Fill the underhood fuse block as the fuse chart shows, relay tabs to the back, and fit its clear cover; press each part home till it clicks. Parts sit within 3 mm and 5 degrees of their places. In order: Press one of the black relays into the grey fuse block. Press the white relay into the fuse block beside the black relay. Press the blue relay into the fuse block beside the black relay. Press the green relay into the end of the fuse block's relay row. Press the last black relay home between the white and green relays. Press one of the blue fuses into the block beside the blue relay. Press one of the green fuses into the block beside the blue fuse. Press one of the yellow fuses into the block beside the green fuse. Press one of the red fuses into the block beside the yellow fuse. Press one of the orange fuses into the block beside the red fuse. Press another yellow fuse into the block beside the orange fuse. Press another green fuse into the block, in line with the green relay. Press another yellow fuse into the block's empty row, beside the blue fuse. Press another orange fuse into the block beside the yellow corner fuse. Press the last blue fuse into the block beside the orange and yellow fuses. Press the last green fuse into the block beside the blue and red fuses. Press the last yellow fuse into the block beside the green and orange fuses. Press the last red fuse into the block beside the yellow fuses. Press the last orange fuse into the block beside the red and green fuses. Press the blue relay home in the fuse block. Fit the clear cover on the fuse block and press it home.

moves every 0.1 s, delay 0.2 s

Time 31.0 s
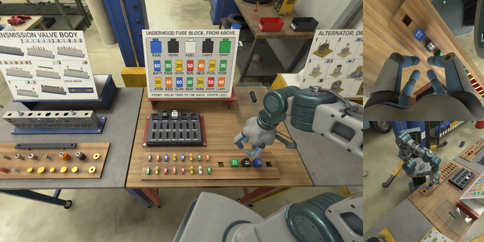C555 R570638318500600500400500498033t500474657i526500657m500525657r474500657e589544257 E529554

R522516486
R512515493
R504510498
R501504499
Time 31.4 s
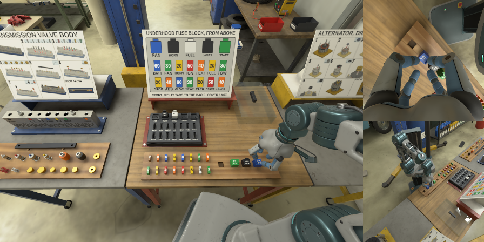C555 R583644310500600500400500498033t500474657i526500657m500525657r474500657e592544248 E529554

hold
R500501500
hold
hold
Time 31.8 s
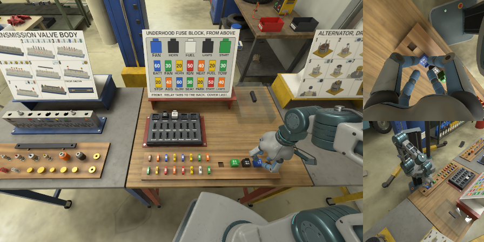C555 R583646310500600500400500498033t500474657i526500657m500525657r474500657e592544249 E529554

hold
R499511499
R498522498
R498523499500499500500
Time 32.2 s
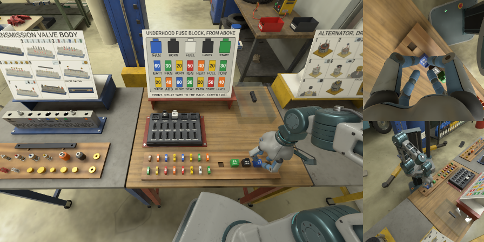C555 R583647310500600500400500498033t500474657i526500657m500525657r474500657e592544249 E529554

R499515499
R500507499
hold
R500501500
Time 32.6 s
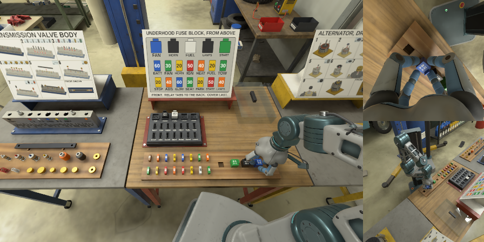C555 R583655309500600500400500498032t500474657i526500657m500525657r474500657e591544254 E529554

Rt500505500i496500500m500496500r505500500
hold
Rt500505500i495500500r505500500
Rt500501500i498500500m500501500r501500500
Rt500505497i493500496m500492496r509500496
